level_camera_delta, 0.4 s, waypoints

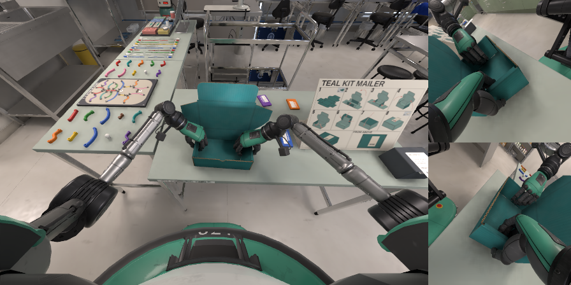R 138 537 327, 1 100 1, -99 1 10, 31, tips 15 23 123, 21 68 124, 4 70 124, -12 69 121, -28 73 109. L -77 537 357, -1 100 0, -98 -1 18, 3, tips 16 -39 123, 20 -58 124, 3 -57 124, -12 -55 122, -27 -56 109. Base. Head 0 50. Camera 1343, 0 81 59, 100 0 0

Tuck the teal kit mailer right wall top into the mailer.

R505500499500500501469t503536487i499481495m500489498r500495499l500494500 L502500500500500500497t504466481i500517492m501506497r501502499l500500500 B500500500
